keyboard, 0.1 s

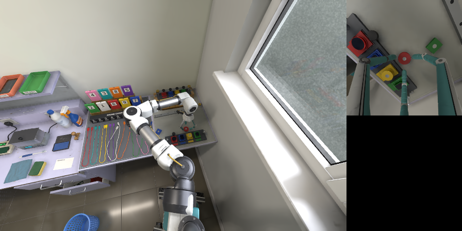R 110 955 520, 0 100 0, 81 0 59, 54, tips 0 -33 199, 29 17 200, -28 17 200. Base. Head -84 56. Camera 998, 0 83 55, 100 0 0

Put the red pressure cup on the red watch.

-
